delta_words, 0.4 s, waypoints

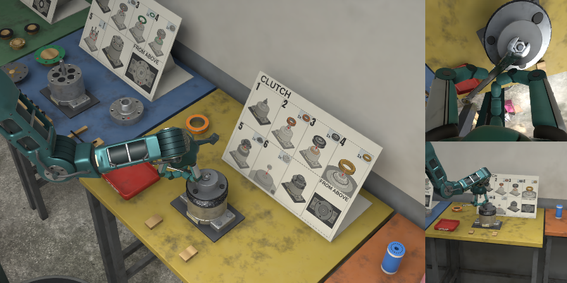R -79 1214 1037, 1 99 10, -18 10 -98, 13, tips 0 -24 139, 8 5 133, -8 5 133. Camera 2177, 0 72 69, 100 0 0

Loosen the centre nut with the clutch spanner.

R down 1 near 30 ccw 17 close 12t500511494i500500500m500500500
